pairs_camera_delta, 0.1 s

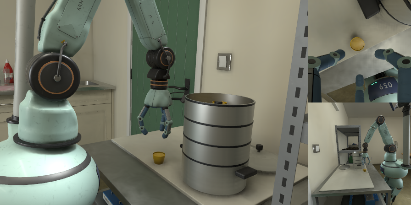R 11 99 831, -3 98 19, -42 16 -89, 66, tips 0 -40 146, 36 21 146, -36 21 147. Base. Camera 394, 3 -98 -19

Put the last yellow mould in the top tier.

position x=-6 y=+40 z=+13 rotation rx=+0.4 ry=+1.4 rz=+0.0 grip=+1 thumb thumb_x=+0 thumb_y=+0 thumb_z=+0 index index_x=+0 index_y=+0 index_z=+0 middle middle_x=-1 middle_y=+0 middle_z=+0 | base forward=+0 left=+0 turn_left=+0.0
